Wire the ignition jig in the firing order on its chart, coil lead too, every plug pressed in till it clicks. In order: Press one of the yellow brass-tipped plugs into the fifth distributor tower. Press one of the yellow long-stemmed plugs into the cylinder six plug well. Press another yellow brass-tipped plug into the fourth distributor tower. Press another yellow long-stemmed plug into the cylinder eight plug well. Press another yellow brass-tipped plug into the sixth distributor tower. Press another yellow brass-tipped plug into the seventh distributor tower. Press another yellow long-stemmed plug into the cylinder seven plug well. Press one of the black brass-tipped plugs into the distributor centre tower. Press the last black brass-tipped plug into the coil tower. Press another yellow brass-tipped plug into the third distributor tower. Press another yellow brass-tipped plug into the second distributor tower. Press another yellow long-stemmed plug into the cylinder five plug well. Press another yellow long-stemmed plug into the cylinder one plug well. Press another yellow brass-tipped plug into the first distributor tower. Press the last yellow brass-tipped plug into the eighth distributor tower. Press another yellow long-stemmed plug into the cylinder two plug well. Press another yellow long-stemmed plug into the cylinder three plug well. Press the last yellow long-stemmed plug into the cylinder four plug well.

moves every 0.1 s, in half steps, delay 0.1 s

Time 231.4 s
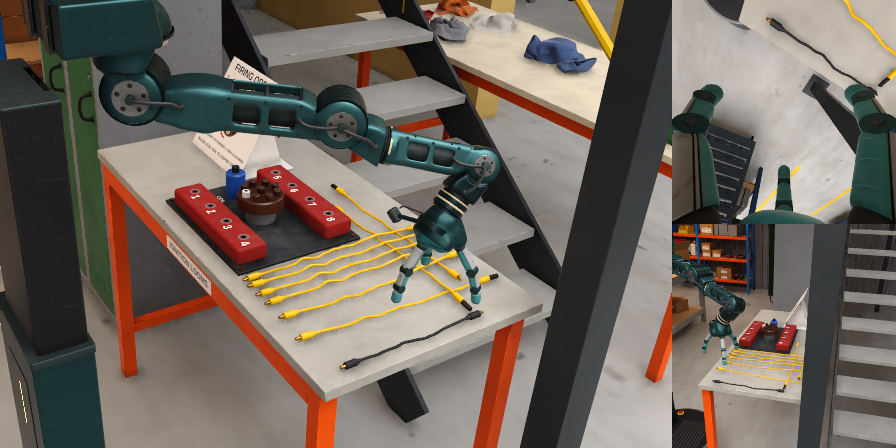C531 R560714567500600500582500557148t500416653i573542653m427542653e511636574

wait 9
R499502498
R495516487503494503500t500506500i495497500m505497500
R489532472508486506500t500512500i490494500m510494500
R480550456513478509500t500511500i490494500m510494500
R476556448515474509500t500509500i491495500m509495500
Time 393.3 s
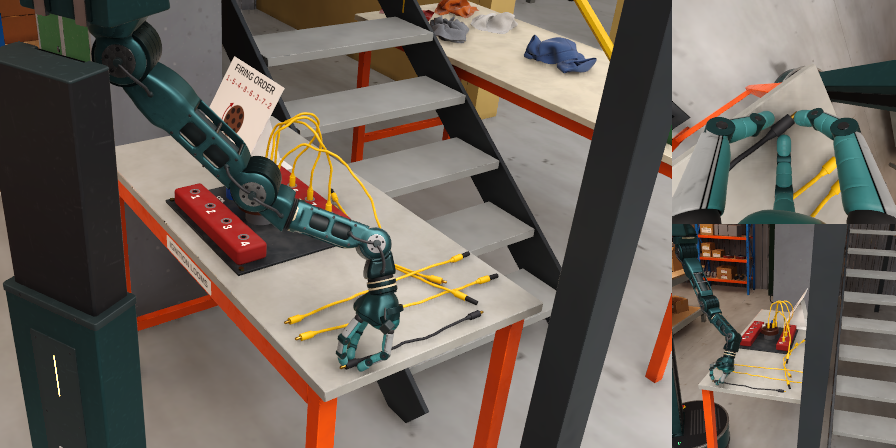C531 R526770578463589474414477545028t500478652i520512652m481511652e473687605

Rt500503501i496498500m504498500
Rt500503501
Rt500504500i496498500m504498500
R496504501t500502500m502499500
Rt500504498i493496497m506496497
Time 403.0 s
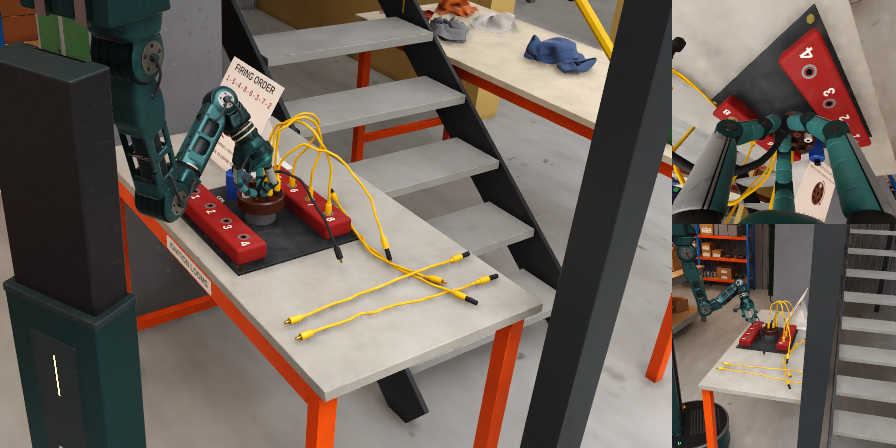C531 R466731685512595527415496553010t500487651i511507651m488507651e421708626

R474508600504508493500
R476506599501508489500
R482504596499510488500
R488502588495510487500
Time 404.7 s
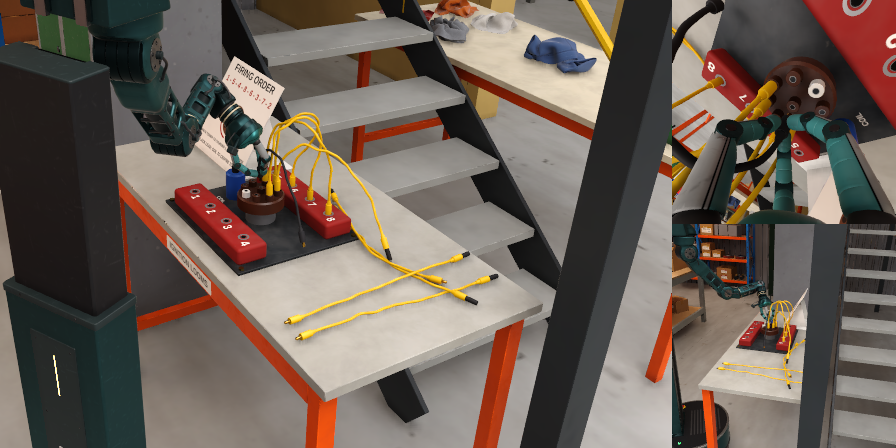C531 R463737723536593510427521566010t500487651i511507651m488507651e421690663

Rm529482477
R502506501497500503500m529482477
R504516501496498507500m529482477
R504518501496498509500m529482477
R504518499
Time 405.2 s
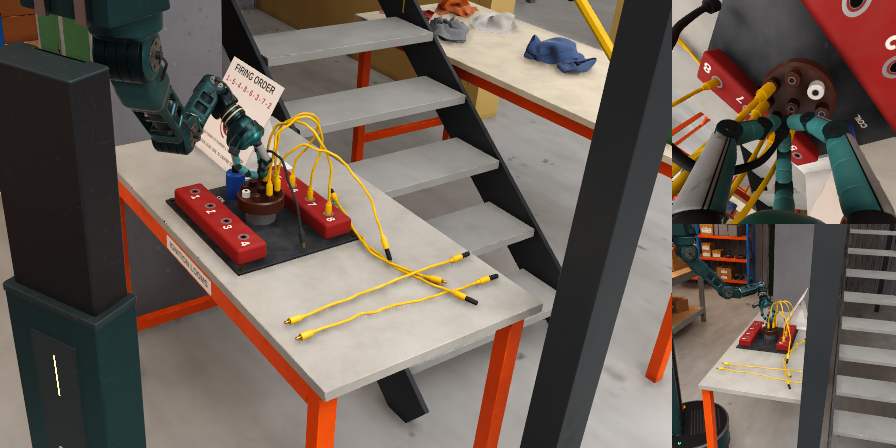C531 R463739723533594509426520565010t500487651i511507651m488507651e421689664

R502516501499500502500
R500516500
R500512500
R500510500
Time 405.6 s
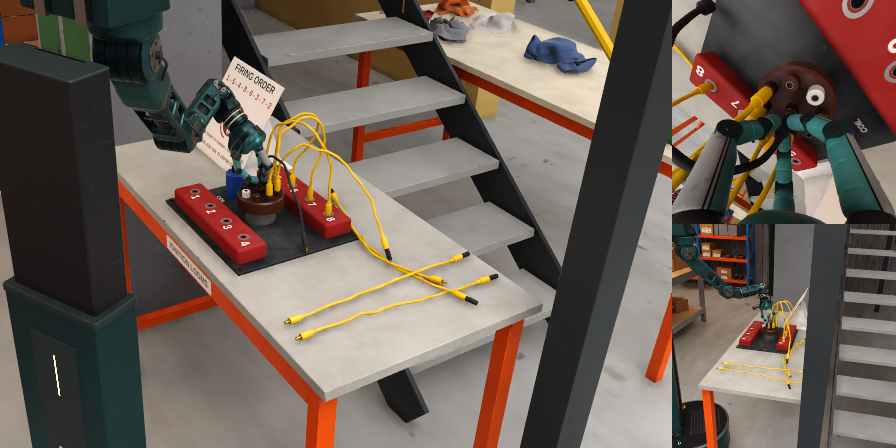C531 R464742723532595508426519565010t500487651i511507651m488507651e422688665

hold
R500508500
hold
hold
R500510500
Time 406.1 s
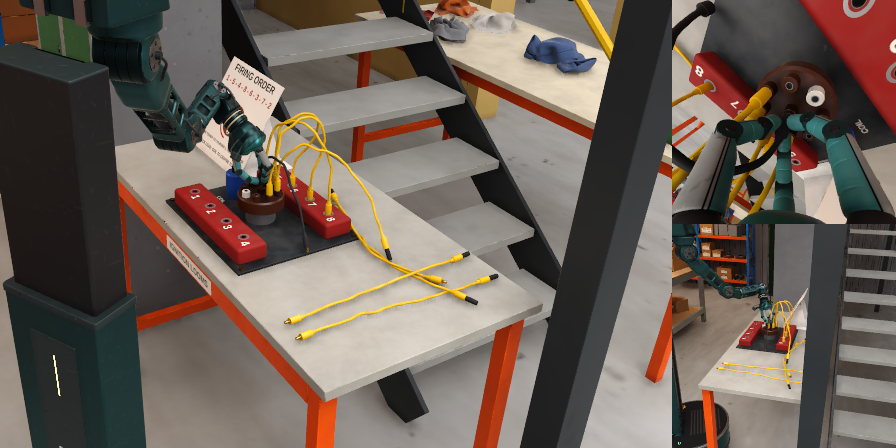C531 R464743723532594508426520565010t500487651i511507651m488507651e422688665

R500512500
R500516500
R500520500
R500522500
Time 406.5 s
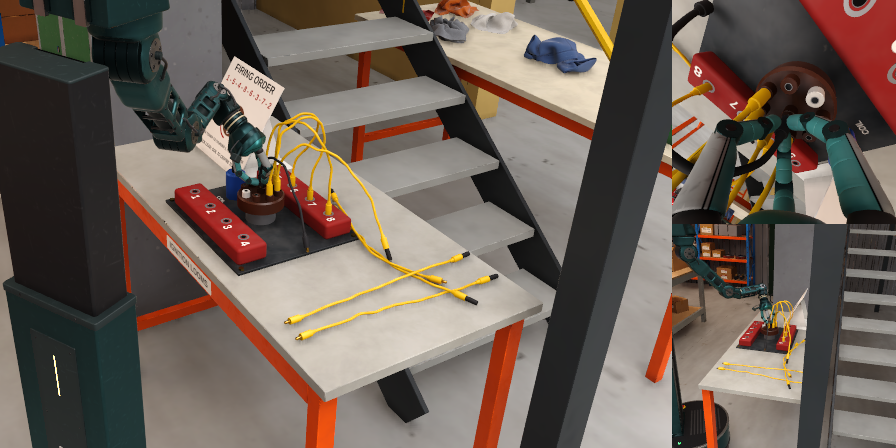C531 R464744723532594508426520565010t500487651i511507651m488507651e422688665

R500526500
R500528500
R500530500
R500528500
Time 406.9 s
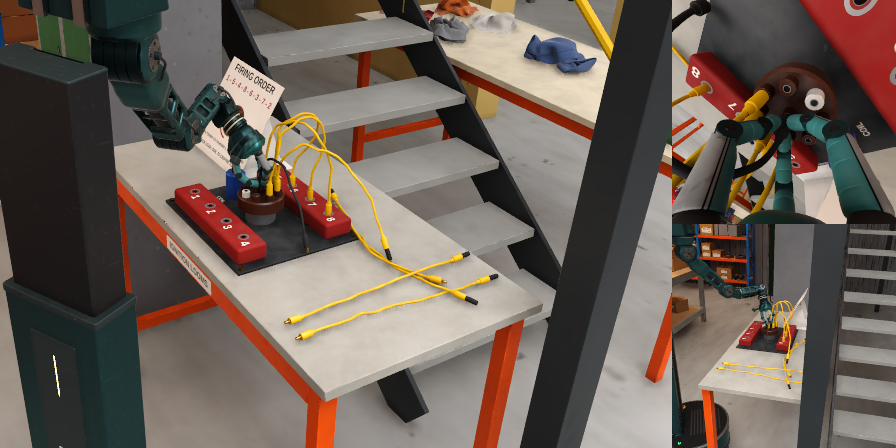C531 R463745723533594508426520565010t500487651i511506651m488507651e422687666

hold
R500528500
hold
hold
R500518500
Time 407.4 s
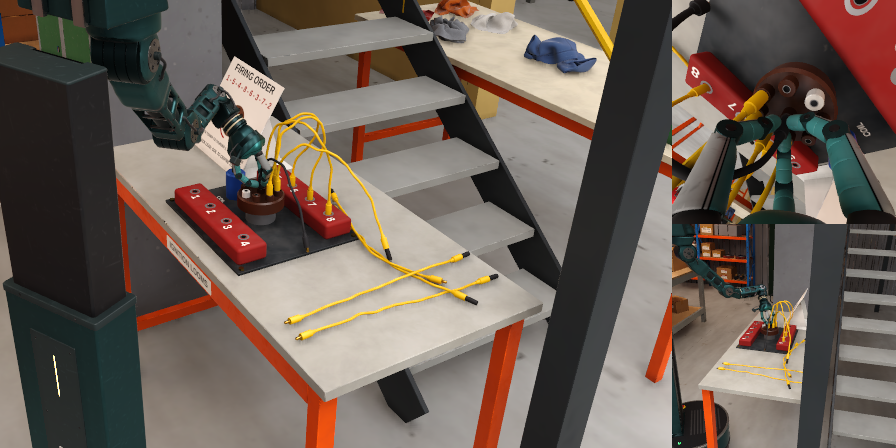C531 R463745723533594509427520565010t500487651i511506650m488507651e422687666

R500510500t500516491i479488486m522487485
R500504500t500502498i495497496m506496496
R500502500t500493501i506504501m494503501
R500500500t500491502i508505502m493504502
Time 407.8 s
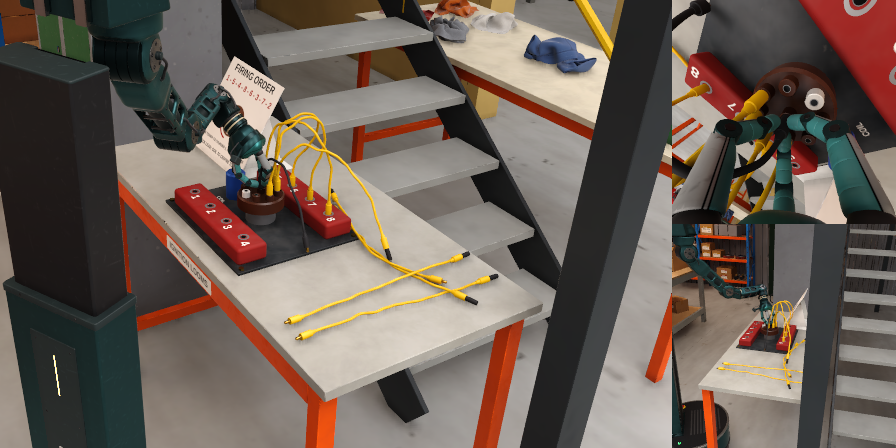C531 R463745724532594508426520565012t500485651i512507651m488507651e422688666

R500498500t500491502i508505502m492505502
R498490499t500493502i505503502m492504502
R493482498t500495501i501501500m493504502
R487472497
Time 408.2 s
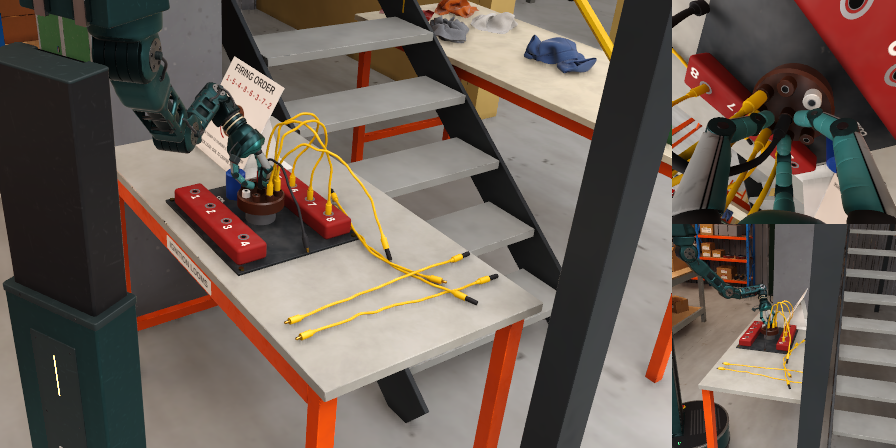C531 R463744723532595508426519564029t500477653i520511653m481511652e422688665

R482468496m500500501
R482468494t500502500m502499500
R484474494m503498499
R488480495t500503499
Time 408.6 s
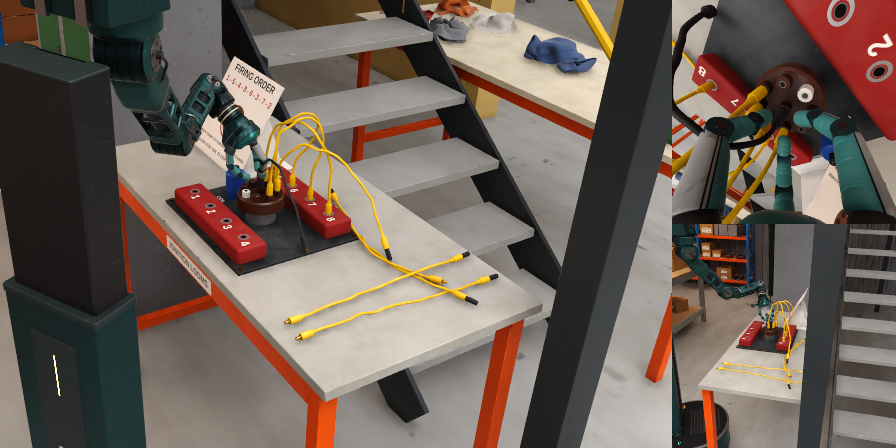C531 R459738722531595508426519564030t500476653i519511652m479512653e420689664

R493488498
R498494499
R498496501
hold
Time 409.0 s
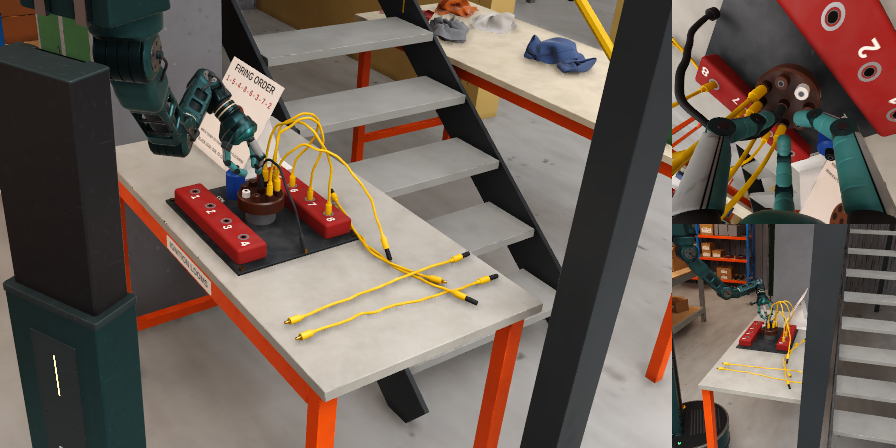C531 R458736722531595508426519564027t500478652i519511652m481511653e420690663

hold
hold
hold
hold
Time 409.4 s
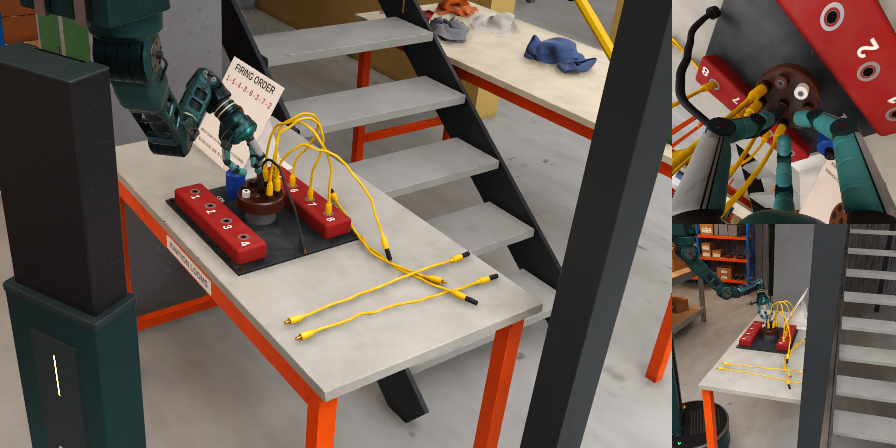C531 R458735722531595508426519564027t500478652i519511652m481511653e419690663

R498492501501492498500t500498500i501501500m499501500
R492480500502484493500
R484462496501476487500
R480444489500472484500
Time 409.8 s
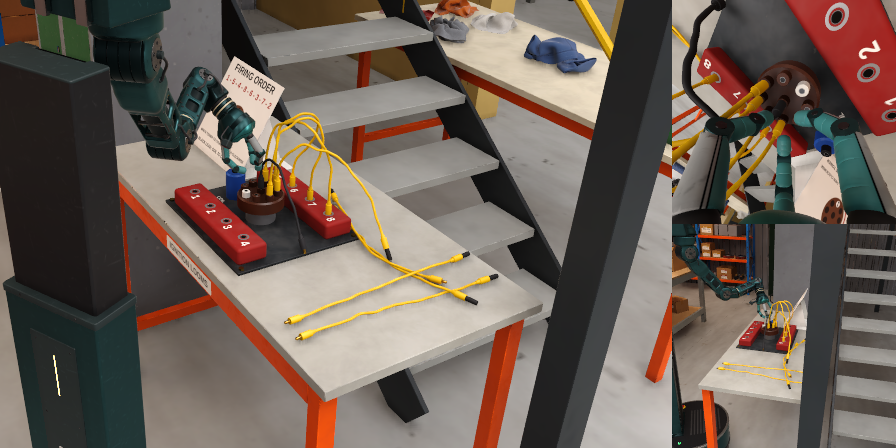C531 R457733722534594511422521559030t500477652i520512652m480512653e419691662

R488430476498472484500
R500426461497478488500
R524436442497486495500
R545452428496494499500
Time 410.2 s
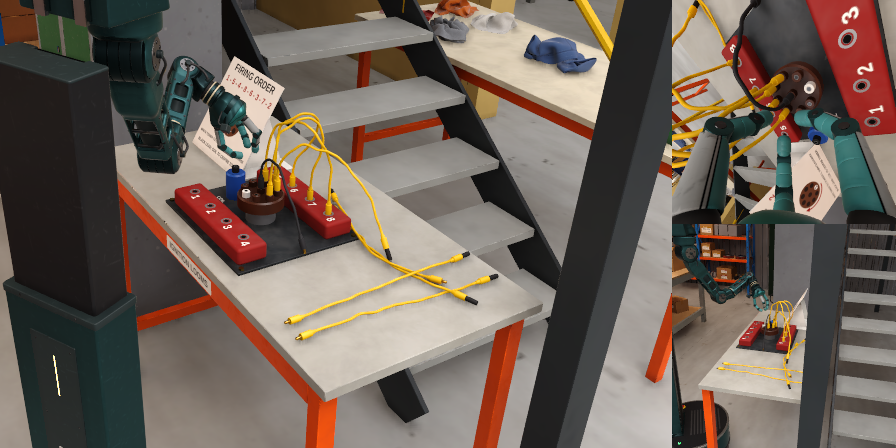C531 R455718716540590517415529544030t500476652i520512652m480512653e415697655

R562472422495500503500
R568490420494506508500
R573510425492512510500
R574524429493518512500
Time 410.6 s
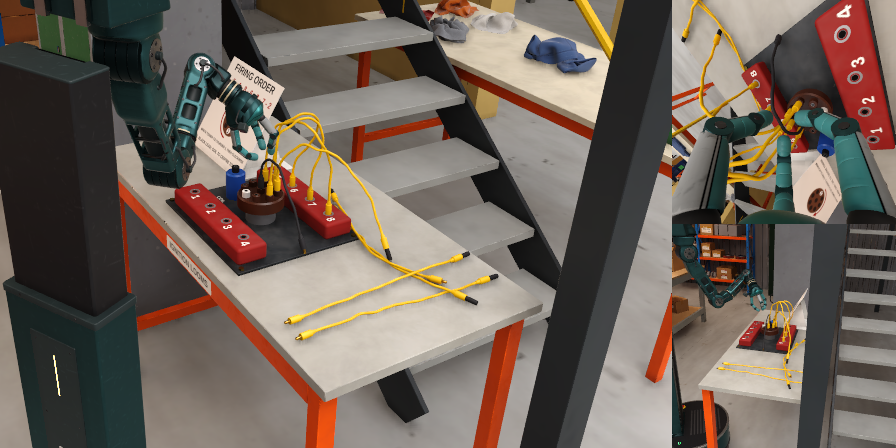C531 R468713700536592514414527544030t500476652i520512652m480512653e420701647

R569536430493520514500
R559542427495522514500
R549548419499522513500
R537548414501524512500
